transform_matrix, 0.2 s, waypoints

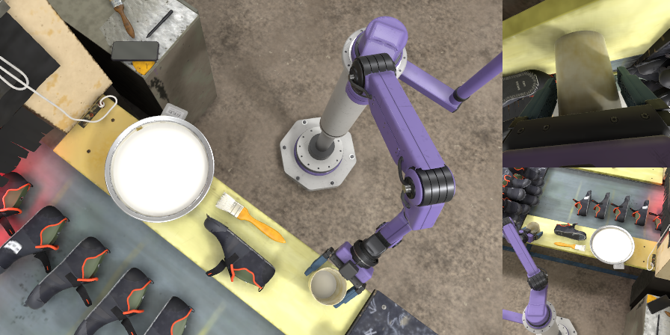R 542 239 57, 82 -16 -54, 20 98 0, 94. Camera 598 60 1108, -18 -14 -97, -60 80 -1
matrix: -0.534 0.196 0.822 0.542 0.109 0.981 -0.163 0.239 -0.838 0.003 -0.545 0.057; gripper: 0.094

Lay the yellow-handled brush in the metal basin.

matrix: -0.535 0.196 0.821 0.538 0.110 0.981 -0.163 0.240 -0.837 0.003 -0.547 0.061
